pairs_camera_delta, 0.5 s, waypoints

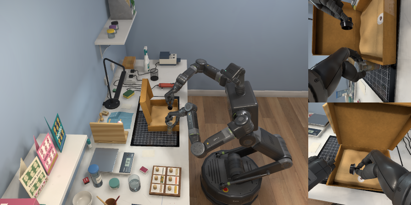R 124 22 2013, 8 98 15, -94 2 34, 0, tips 16 40 124, 17 51 126, 6 45 64, -10 43 57, -21 42 52. L 119 166 1928, -40 89 23, 68 45 -58, 31, tips 16 -23 124, 25 -69 125, 7 -69 125, -10 -43 56, -22 -42 51. Base. Camera 1436, -5 -78 -63

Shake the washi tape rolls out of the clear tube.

R: position x=+0 y=+0 z=-1 rotation rx=+0.4 ry=-0.6 rz=+0.5 thumb thumb_x=+2 thumb_y=+8 thumb_z=-3 index index_x=+1 index_y=-5 index_z=-1 middle middle_x=+0 middle_y=+0 middle_z=+0 ring ring_x=+0 ring_y=+0 ring_z=+0 little little_x=+0 little_y=+0 little_z=+0 | L: position x=+0 y=+0 z=-1 rotation rx=+0.3 ry=-0.5 rz=-0.3 grip=-14 thumb thumb_x=+4 thumb_y=-38 thumb_z=-15 index index_x=-3 index_y=+19 index_z=-6 middle middle_x=-1 middle_y=+19 middle_z=-8 ring ring_x=+1 ring_y=+1 ring_z=+0 little little_x=+1 little_y=+1 little_z=+1 | base forward=+0 left=+0 turn_left=+0.0
